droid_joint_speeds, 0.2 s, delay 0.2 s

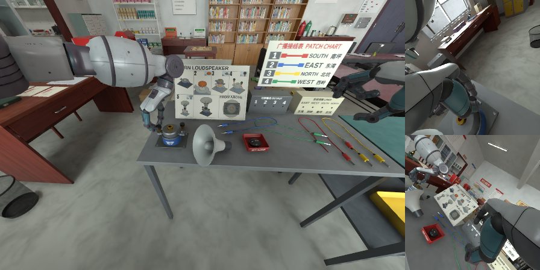R joints 151 91 -102 123 98 -39 -7, 661 -357 1076, 41 19 -89, 69 57 44, 38, tips 22 18 144, 22 98 145, 9 54 93. L joints 139 40 -113 86 114 -113 -162, 718 291 898, 0 0 -100, 90 -44 -1, 17, tips 26 -38 152, 31 -71 153, 5 -80 155. Torso joints 315. Base. Camera 252 12 1272, 74 11 -66, 14 -99 0

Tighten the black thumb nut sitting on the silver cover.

[-0.01, 0.00, -0.01, 0.01, -0.01, 0.01, 0.00, 0.68, 0.000, 0.000, 0.000, 0.000, 0.000, 0.000, 0.000, 0.000, 0.000, -0.09, 0.06, 0.07, -0.21, 0.43, 0.12, 0.80, 0.75, -0.001, -0.005, 0.002, -0.001, 0.014, 0.000, 0.000, 0.000, 0.000, 0.008, 0.000, 0.000, 0.00]
